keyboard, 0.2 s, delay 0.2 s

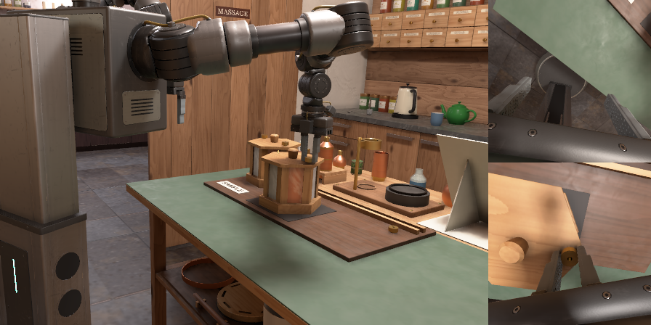R 200 269 1234, 0 100 0, 83 0 -56, 23. L -232 176 1302, 0 100 0, 85 0 -52, 110. Base. Camera 1252, 1 23 97, 100 -3 0

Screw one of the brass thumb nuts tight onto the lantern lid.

R> z15
